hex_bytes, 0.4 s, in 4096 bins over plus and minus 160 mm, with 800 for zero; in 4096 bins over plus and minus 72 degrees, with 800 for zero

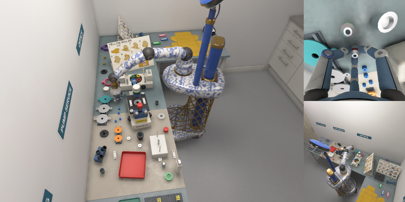R -296 1265 1143, 1 100 1, 76 0 -66, 19, tips 0 -16 146, 16 9 145, -15 9 145. Base. Camera 2093, 0 75 66, 100 0 0

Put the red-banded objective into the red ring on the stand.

8108016F3800800800F8C8008008008008008007FE7F2804800800800
